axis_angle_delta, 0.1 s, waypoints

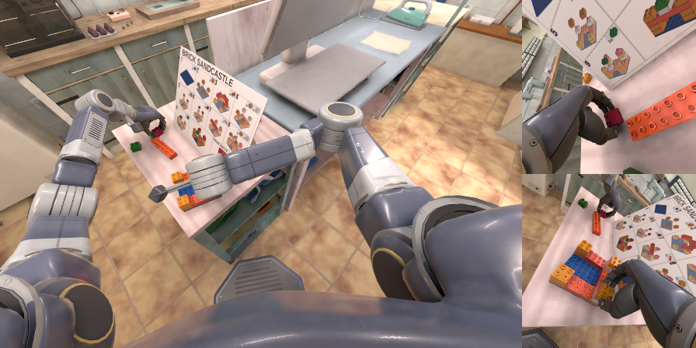R 385 96 919, 1 1 -100, 97 26 1, 25, tips 17 26 124, 24 67 125, 6 66 125, -10 42 56, -22 41 51. L 715 326 867, 17 18 -97, -73 68 0, 30, tips 15 -24 124, 24 -69 125, 7 -69 125, -10 -40 66, -21 -39 60. Base. Camera 103 -11 1389, 53 -9 -84, -17 -99 0

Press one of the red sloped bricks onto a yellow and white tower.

right position: 0.3 -0.2 -0.2; rotation: -0.50 0.19 0.84 1.1; gripper: 1.0; thumb: 0.4 3.5 -1.4; index: -0.3 -1.9 -0.6; middle: -0.1 -1.7 -0.8; ring: 0.0 0.0 0.0; little: 0.0 0.0 0.0
left position: 0.0 0.0 -0.1; gripper: 1.3; thumb: 0.0 -0.2 0.0; index: -0.1 0.0 0.0; middle: 0.0 0.1 0.0; ring: 0.1 0.0 -0.1; little: 0.0 0.0 0.0
base: 0.0 0.0 0.0
